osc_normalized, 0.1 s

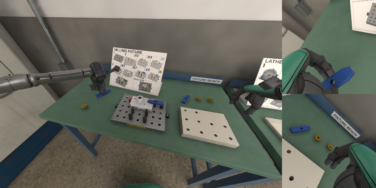R 380 -421 174, 0 0 -100, 98 -18 0, 48, tips 15 15 124, 24 78 126, 6 78 125, -10 40 66, -21 39 60. L 597 228 86, 1 0 -100, -77 -64 -1, 20, tips 15 -30 124, 23 -65 125, 6 -65 125, -10 -42 57, -22 -41 52. Base. Head -2 35. Camera 130 -2 473, 75 -2 -66, -3 -100 0

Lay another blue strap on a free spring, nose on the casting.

[0.000, 0.000, 0.000, 0.000, 0.000, 0.000, 0.00, 0.000, 0.000, 0.000, 0.000, 0.000, 0.000, 0.000, 0.000, 0.000, 0.000, 0.000, 0.000, 0.000, 0.000, 0.000, -0.076, -0.117, 0.026, 0.000, 0.000, 0.096, 0.89, 0.000, 0.000, 0.000, 0.000, 0.000, 0.000, 0.000, 0.000, 0.000, 0.000, 0.000, 0.000, 0.000, 0.000, 0.000, 0.000, 0.000, 0.000, 0.000, 0.000]
